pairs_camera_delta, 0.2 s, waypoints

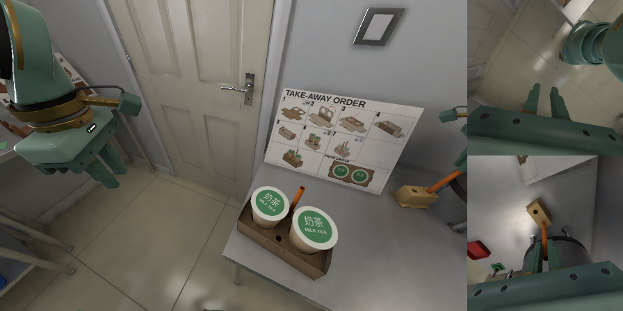R 622 26 420, 18 77 61, 43 -62 66, 11. L -224 38 294, 0 71 70, 5 70 -71, 22. Base. Camera 488, 0 -72 -69

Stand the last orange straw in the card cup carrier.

R: position x=-1 y=-24 z=-22 rotation rx=+0.1 ry=+0.0 rz=-0.1 grip=-3 | L: position x=+0 y=+0 z=+0 | base forward=+0 left=+0 turn_left=+0.0
